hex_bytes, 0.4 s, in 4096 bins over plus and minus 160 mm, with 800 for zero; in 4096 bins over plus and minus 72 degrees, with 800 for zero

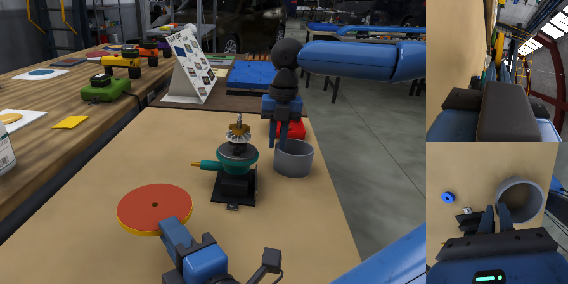R 172 344 693, 0 100 0, 99 0 -14, 15. L -60 321 342, -51 0 86, 0 -100 0, 10. Base. Camera 416, 1 44 90, 100 -1 0

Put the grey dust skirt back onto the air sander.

80B801868800800800FF2800800800800800800FFF800800800
